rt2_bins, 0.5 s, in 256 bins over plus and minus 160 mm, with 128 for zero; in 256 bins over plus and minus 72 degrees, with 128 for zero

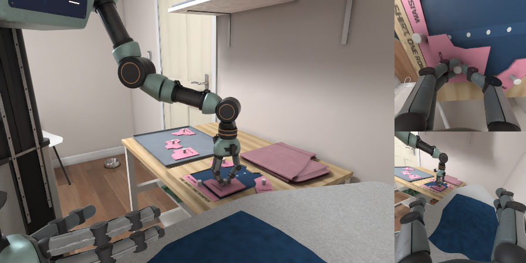R 428 -309 254, 42 90 -7, 87 -39 29, 126, tips 0 -75 146, 12 74 147, -12 74 147. L 497 214 49, -1 -2 -100, 80 60 -2, 3, tips 0 10 146, 12 -9 147, -12 -12 147. Base. Camera 606 -556 457, -24 92 -30, 97 25 -1

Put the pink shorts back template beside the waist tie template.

0 128 128 128 128 128 128 0 128 128 128 128 128 128 128 128 128 128 129 127 128 128 128 255 128 128 128 128 128 128 128 128 128 128 128 128
